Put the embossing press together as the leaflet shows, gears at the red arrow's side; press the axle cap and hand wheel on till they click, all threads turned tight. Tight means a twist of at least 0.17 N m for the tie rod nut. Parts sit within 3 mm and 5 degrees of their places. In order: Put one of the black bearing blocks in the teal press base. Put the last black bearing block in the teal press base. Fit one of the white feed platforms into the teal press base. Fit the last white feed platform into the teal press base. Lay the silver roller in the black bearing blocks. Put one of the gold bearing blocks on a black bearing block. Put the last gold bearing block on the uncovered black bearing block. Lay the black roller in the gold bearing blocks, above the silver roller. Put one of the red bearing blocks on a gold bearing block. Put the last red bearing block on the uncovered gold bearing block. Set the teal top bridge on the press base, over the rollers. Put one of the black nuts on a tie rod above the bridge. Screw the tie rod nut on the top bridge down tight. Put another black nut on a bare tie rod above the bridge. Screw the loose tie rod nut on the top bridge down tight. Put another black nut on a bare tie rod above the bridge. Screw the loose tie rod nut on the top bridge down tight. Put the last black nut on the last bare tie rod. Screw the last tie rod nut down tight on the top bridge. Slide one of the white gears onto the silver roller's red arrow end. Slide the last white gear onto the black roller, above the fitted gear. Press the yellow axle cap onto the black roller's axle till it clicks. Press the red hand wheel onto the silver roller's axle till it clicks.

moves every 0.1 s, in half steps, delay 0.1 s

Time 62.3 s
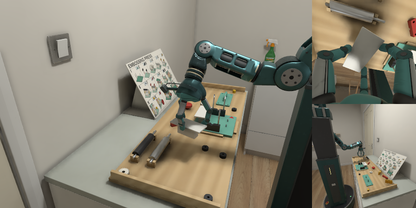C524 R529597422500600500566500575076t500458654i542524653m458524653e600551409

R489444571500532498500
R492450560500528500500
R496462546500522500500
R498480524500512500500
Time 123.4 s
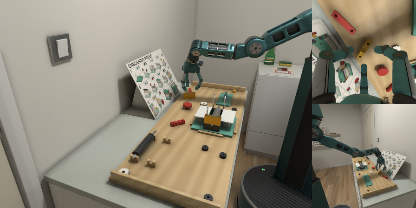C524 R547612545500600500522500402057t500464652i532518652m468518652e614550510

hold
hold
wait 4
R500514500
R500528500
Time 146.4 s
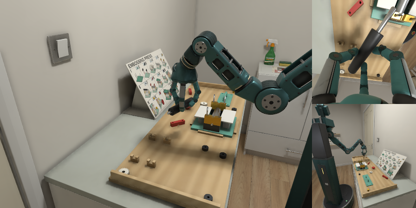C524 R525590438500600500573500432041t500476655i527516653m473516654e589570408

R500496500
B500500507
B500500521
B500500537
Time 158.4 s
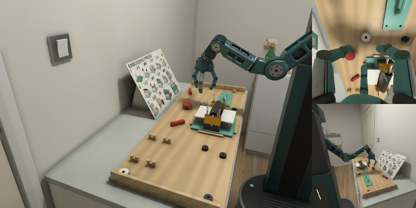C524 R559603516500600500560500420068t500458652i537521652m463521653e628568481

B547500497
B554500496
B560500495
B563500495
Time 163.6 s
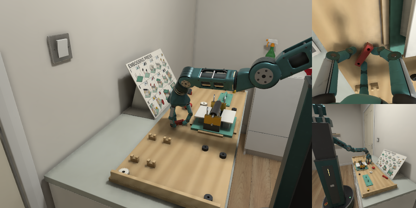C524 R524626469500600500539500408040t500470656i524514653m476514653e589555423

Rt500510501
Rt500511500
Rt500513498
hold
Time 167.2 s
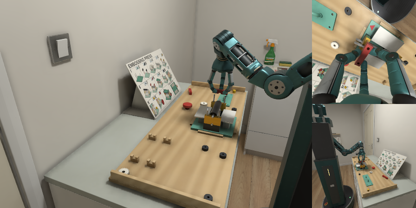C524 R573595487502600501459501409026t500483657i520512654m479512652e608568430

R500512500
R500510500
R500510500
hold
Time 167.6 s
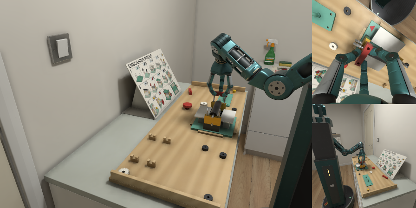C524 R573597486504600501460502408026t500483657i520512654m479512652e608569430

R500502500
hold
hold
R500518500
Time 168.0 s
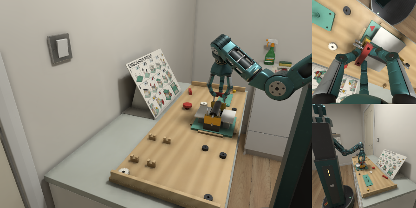C524 R573598486504600501460502408026t500483657i520512654m479512652e608569430

R500534500
R500536500
R500526500
R500514500
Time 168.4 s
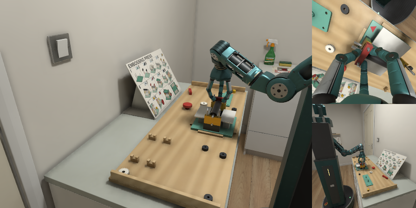C524 R573605486504600501460502408026t500483657i520512654m479512652e610570428

hold
Ri500500498m501500501
Ri501501498
Rt500505499
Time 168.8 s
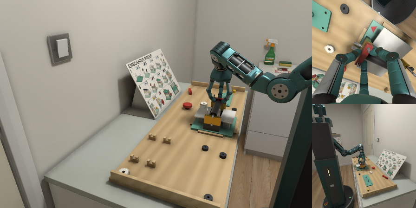C524 R573605486504600501460503408027t500484657i521512652m479512653e610570428

Rt500501500i500500501
Rt500499500m500500499
Rt500498500i500500502m499501499
R500502500t500498499i501501500m498501499
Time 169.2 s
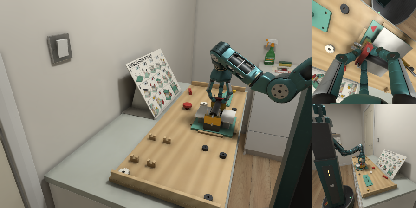C524 R573605486504600501460503408028t500483657i522512653m479512652e610570428

R502488500t500497500i502501500m497502500
R500470500498502500500t500494499i505503500m494504500
R496450498500506500500t500487497i508505500m490506500
R493444491500510500500t500485496i511507499m486508500
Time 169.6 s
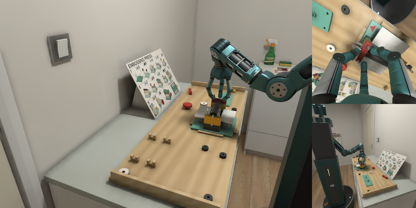C524 R573599486504600501458502409040t500476656i526515654m473515652e608569429

R483460488502518500500t500486497i512507499m486508500
R469480491506528503500i507504499m491505500
R456492498511530507500t500497500i502501500m497502500
R445496505515530511500i498499500m501499500
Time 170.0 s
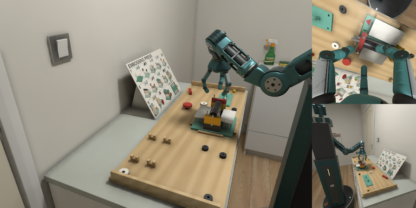C524 R566593485501600505442505419066t500462653i536521652m461522652e602564430

R439496506515530515500t500501500i497498500m503498500
R439498506514530517500i497498500m504498500
R439498504512528521500m504498500
R438500500508528523500m504497500
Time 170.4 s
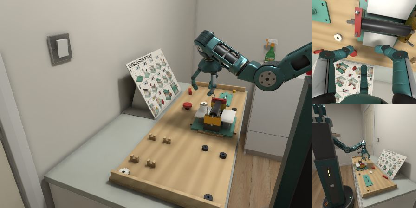C524 R553592486491598516425504434060t500463653i533519653m465520652e596559430

R438502498506528525500
R440502494504526524500
R445502491499526526500
R447504489497528526500
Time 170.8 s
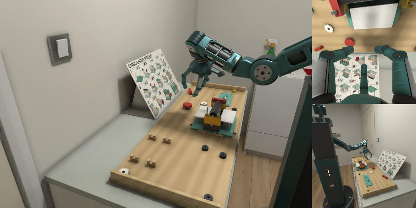C524 R539593485477595522413490451058t500463653i532519653m468519652e591553430

R451504487495528526500
R453502485494526525500
R457502484492526523500
R460502482490528523500
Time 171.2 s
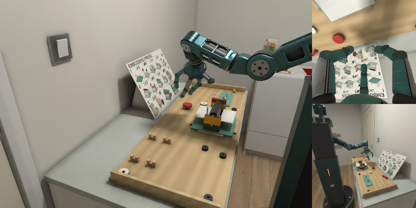C524 R529594482466591524409474469058t500463653i532519653m468519652e588550430

R464502480488528523500
R468504481488528521500
R470502479486530519500
R470502477484530517500
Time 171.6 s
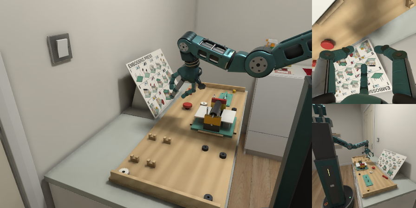C524 R520594478456586525410456496058t500463653i532519653m468519652e586547430

R472502477484528517500
R476502478485528515500
R480502476483530512500
R482502474483532510500
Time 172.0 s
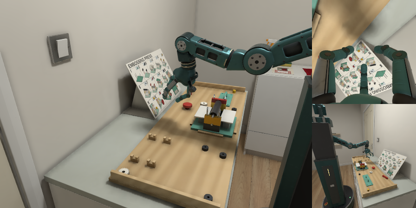C524 R515595472453584525418448521058t500463653i532519653m468519652e584545429

R485504472481530508500
R489504473481530508500
R491504471481530506500
R493506469480530504500
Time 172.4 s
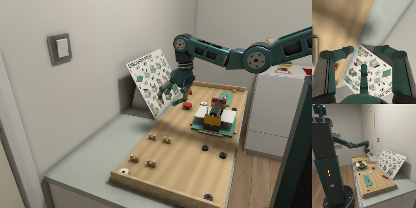C524 R512596467453585525427447544058t500463653i532519653m468519652e584544429

R495506469480530502500
R495506467478530500500
R497504466478530498500
R499504466480530498500
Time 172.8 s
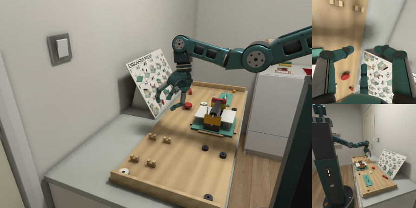C524 R511597459459589521443458570058t500463653i532519653m468519652e582543428

R501506464480530496500
R504506462478530494500
R506506462479530492500
R508508461481530492500
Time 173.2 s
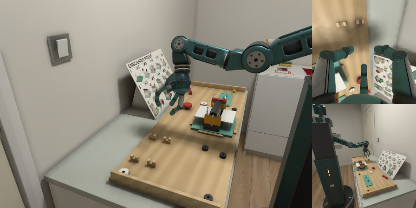C524 R512598451467593516458470586058t500463653i532519653m468519652e582543427

R510508459481530490500
R510508457481530488500
R512508455481528486500
R514510455483528484500
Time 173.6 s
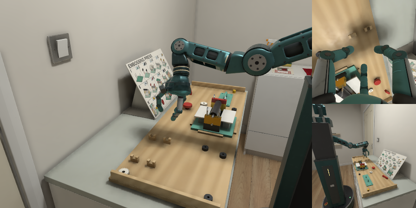C524 R514600442478597509477486596057t500463653i532519653m468519652e582545425

R514508461487524485500
R513506469491518489500
R508504483495510493500
hold
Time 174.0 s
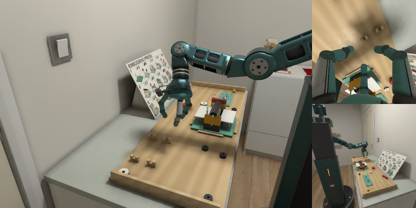C524 R517602434489599503493496600057t500463653i532519653m468519652e583548422

hold
hold
B498500500
B491500500
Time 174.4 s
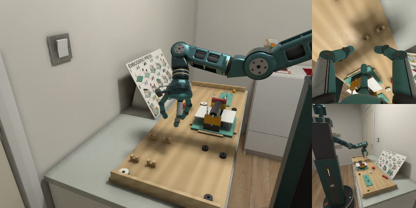C524 R517602434489599503493496600057t500463653i532519653m468519652e582547423

B481500501
R504498504 B470500502
B461500502
B453500502
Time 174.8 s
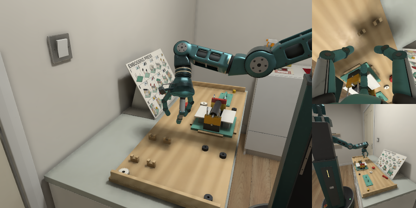C524 R521602442489599503492496600057t500463653i532519653m468519652e586547429

B447500503
B441500503
B436500503
B434500503
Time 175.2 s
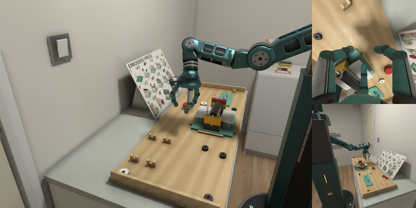C524 R533602466489599503492496600057t500463653i532519653m468519652e598548456

B433500504
B433500504
B435500504
B439500503
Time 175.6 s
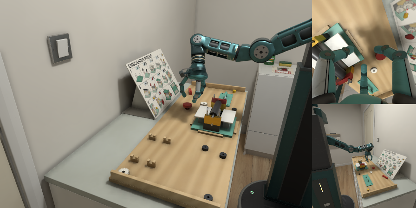C524 R544602493489599503491496600057t500463653i532519653m468519652e610547483

B444500503
B451500503
B459500502
B467500501
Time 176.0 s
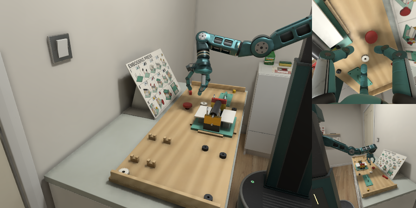C524 R553602512489599502490497599057t500463653i532519653m468519652e618547502

B477500501
B487500501
B496500498
B500500488
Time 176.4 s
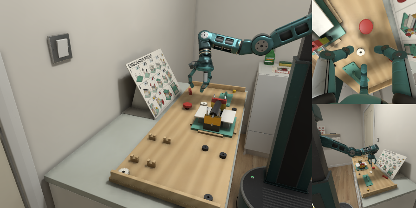C524 R556602518489599502490497599057t500463653i532519653m468519652e621547508

B501500473
R500500502 B500500459
R501500506 B500500447
R501500506 B500500438
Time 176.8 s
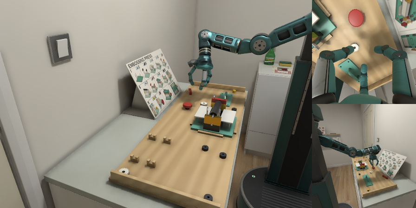C524 R558602533489599504501496600057t500463653i532519653m468519652e622547517

R502500502 B500500432
B500500429
B500500429
B500500432
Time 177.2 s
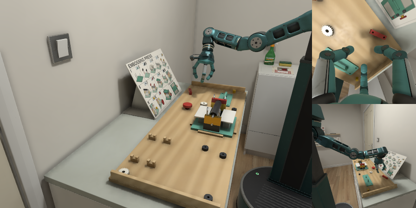C524 R569602562490599506522496597057t500463653i532519653m468519652e628547532

B500500439
B500500449
B500500461
B500500474
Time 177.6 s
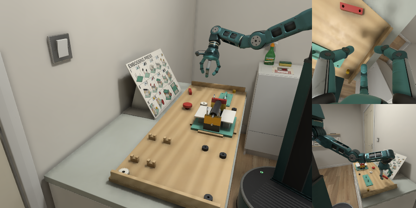C524 R581602582491599507538497593057t500463653i532519653m468519652e635547543

B500500489
R498500498
hold
hold
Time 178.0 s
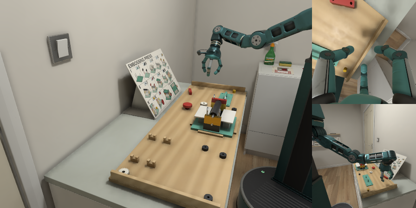C524 R583602584492599508539496592057t500463653i532519653m468519652e635547544

hold
hold
R492504495500508500500
R483506490498518500500
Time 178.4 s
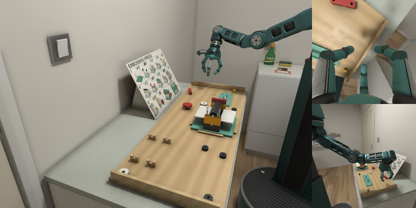C524 R582603584492599508542496591057t500463653i532519653m468519652e635548543

R475510486496526500500
R471512485496532500500
R470514483498534500500
R470514483498534500500
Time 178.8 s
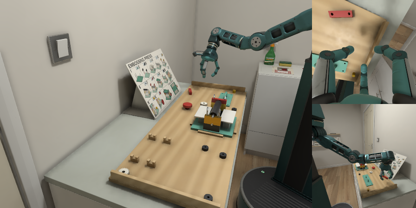C524 R577605581494600507558498581057t500463653i532519653m468519652e634549542

R470512483496534500500
R468512483496534500500
R470514483498534500500
R470514483498534500500
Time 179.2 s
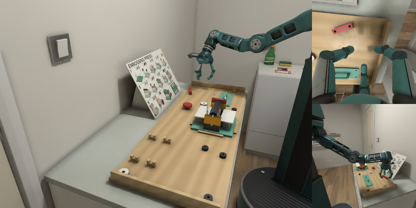C524 R569608576497600505580499561057t500463653i532519653m468519652e631552537

R469512485498534500500
R470512483498534500500
R470514483498534500500
R468514483498534500500
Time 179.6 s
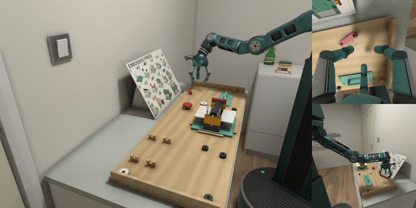C524 R562611573499600504593500538057t500463653i532519653m468519652e629553533

R469512485496534500500
R470512483496532500500
R469512485498532500500
R470512483498532500500
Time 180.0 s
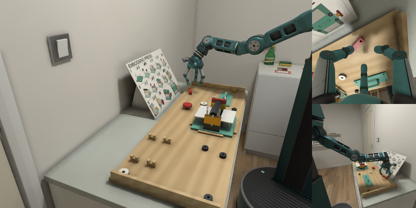C524 R555614569500600501599500513057t500463653i532519653m468519652e625551530

R475510486498528500500
R481508490500522500500
R488504495500512502500
hold
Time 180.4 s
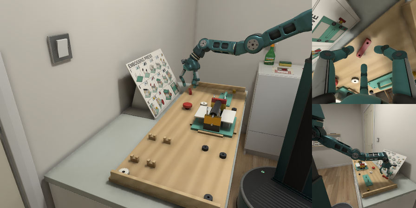C524 R551616567500600499600500496057t500463653i532519653m468519652e622549528

hold
hold
R502512502
R502526502
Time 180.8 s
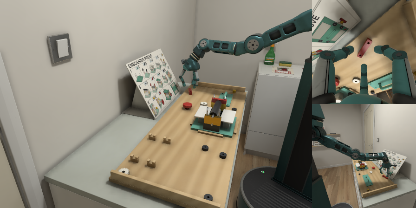C524 R551617567500600499600500496057t500463653i532519653m468519652e622549528

R502536502502500498500
R500540500
R498530500
R502518500e483454514
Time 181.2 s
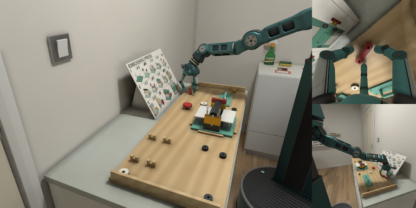C524 R551624567501600500600499496057t500463653i532519653m468519652e620545530

R504508500e491474509
R502502500e498492504
hold
hold
hold
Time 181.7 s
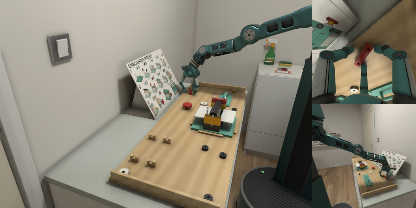C524 R552626567501600500600499496057t500463653i532519653m468519652e617539532

hold
Rt500508503i492495501m508495501
hold
Rt500508503i491495500m508495500
Rt500513499i493496499m507496499
Rt500514499
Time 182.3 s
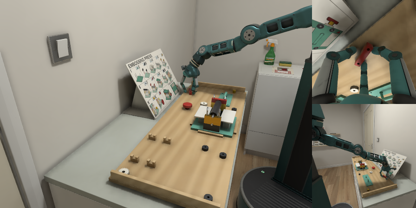C524 R552625567500600500600500496040t500471656i524514653m475514653e617539532

Rt500515498
Rt500515496
Rt500518494m502499500
Rt500520491i498499500m503498500
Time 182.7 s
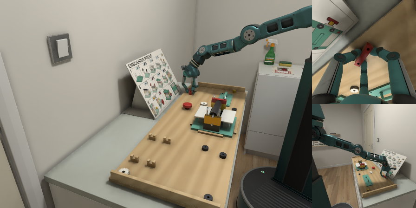C524 R552626567501600500600499496027t500484655i522512653m478513653e617539532

Rt500523488i496498499m505497499
Rt500525485i495497498m506496498
Ri493496497m508495497
Ri491495496m509495496
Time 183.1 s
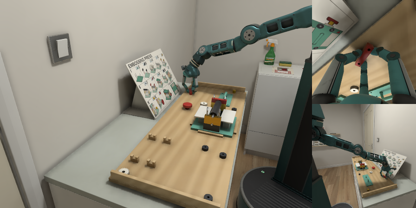C524 R552626567501600500600499496027t500486655i522513653m478513653e617539532

hold
R498494500e509522495
R498484500e519548486
R500476500e521550486
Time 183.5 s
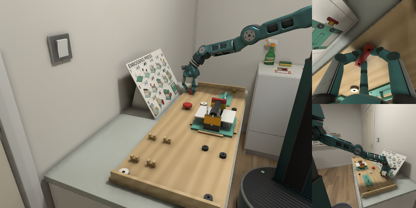C524 R552625567501600500600499496026t500486654i522512653m478513653e619544530

R502470500e515534489
R502474500
R500486500
hold
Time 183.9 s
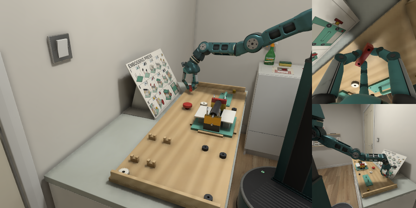C524 R552619567500600501600500496026t500486654i522512653m478513653e622549529

hold
hold
R500498498
R500490498e502492500
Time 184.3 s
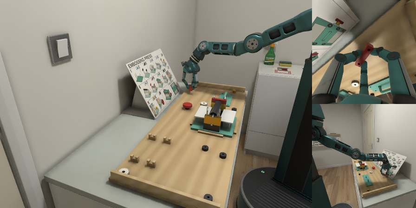C524 R552619567501600500600499496026t500486654i522512653m478513653e622549528

R500478500e500476500
R500466500e500464500
R502456500e502464500
R502448500e504466498
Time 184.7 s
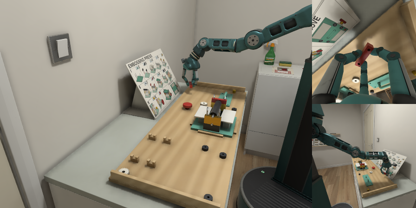C524 R551612567501600500600500496026t500486654i522512653m478513653e622542528

R502454498e502464500
R500458500e500460500
R500462500e500460500
R500460500e500460500
